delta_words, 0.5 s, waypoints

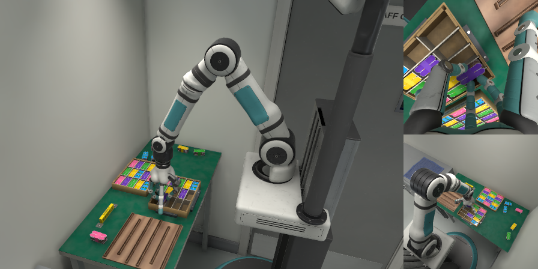R -124 870 961, -2 100 -8, -96 1 28, 27, tips 0 -23 147, 109 -36 132, 13 17 147, -12 16 147, -108 -35 134. Base. Camera 917, 2 51 86, 100 -4 0

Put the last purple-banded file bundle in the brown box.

R down 9 close 3t500502499i500500500m500499500r501498499l497499497 B500500500
